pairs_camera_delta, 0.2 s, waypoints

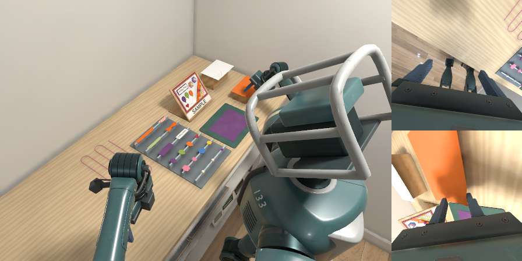R 263 -177 1387, -44 39 81, 69 72 2, 45. L -147 223 745, -2 70 71, 29 -68 68, 110. Base. Camera 920, 2 -70 -71

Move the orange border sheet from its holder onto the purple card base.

R: position x=-1 y=-8 z=-7 rotation rx=+0.1 ry=-0.1 rz=+0.0 grip=-32 | L: position x=+0 y=+0 z=+0 | base forward=+0 left=+0 turn_left=+0.0
